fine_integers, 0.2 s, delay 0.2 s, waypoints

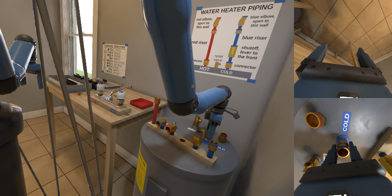R 423 -575 53, 0 1 -100, -97 26 0, 39. L 475 430 160, 10 6 -99, 0 100 6, 94. Camera -224 -239 387, 96 3 -28, 7 -99 13
42313,-57453,5310,-19065,24936,106,3850,47499,42969,15988,-10,30353,857,9400

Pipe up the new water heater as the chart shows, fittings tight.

42414,-57475,5286,-19049,24971,77,2666,47517,42940,16000,-27,30351,852,9400
